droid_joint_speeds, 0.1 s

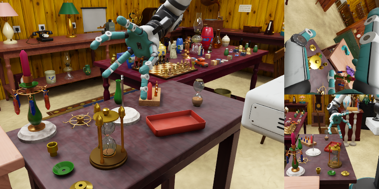R joints -9 24 120 73 73 -53, 454 299 286, -21 89 -40, 97 23 1, 137, tips 0 -76 147, 113 -37 129, 45 62 147, -45 62 147, -113 -37 129. Torso joints 718. Camera -24 628 433, 71 -60 -37, -65 -76 0

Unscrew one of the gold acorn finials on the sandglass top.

[-0.13, -0.08, -0.16, -0.40, -0.19, 1.33, 0.23, 0.000, 0.010, 0.001, 0.000, 0.000, 0.000, -0.017, -0.023, 0.000, 0.017, -0.023, 0.000, 0.000, 0.000, 0.000, 0.000]
